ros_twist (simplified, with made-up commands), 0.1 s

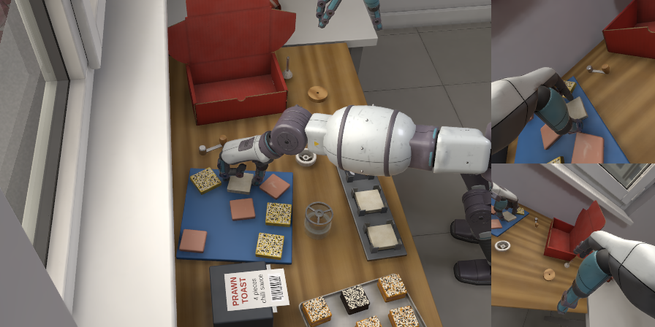R 685 106 250, 0 0 -100, 100 0 0, 119, tips 21 -14 152, 30 130 154, 6 130 155. L 919 486 35, 3 -1 -100, -100 2 -3, 34, tips 21 -21 153, 21 -96 155, 9 -54 87. Base. Camera 767 1375 1182, 10 -63 -77, -99 -14 -1

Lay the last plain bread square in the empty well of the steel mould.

right_twist: {linear: {x: 0.000, y: 0.000, z: 0.000}, angular: {x: 0.00, y: 0.00, z: 0.00}}
right_gripper: {position: 0.119}
right_thumb: {thumb_x: 0.000, thumb_y: 0.000, thumb_z: 0.000}
right_index: {index_x: 0.000, index_y: 0.000, index_z: 0.000}
right_middle: {middle_x: 0.000, middle_y: 0.000, middle_z: 0.000}
left_twist: {linear: {x: -0.002, y: 0.001, z: 0.080}, angular: {x: 0.00, y: 0.00, z: 0.00}}
left_gripper: {position: 0.019}
left_thumb: {thumb_x: 0.000, thumb_y: 0.000, thumb_z: 0.000}
left_index: {index_x: 0.000, index_y: 0.000, index_z: 0.000}
left_middle: {middle_x: 0.000, middle_y: 0.000, middle_z: 0.000}
cmd_vel: {linear: {x: 0.000, y: 0.000}, angular: {z: 0.00}}
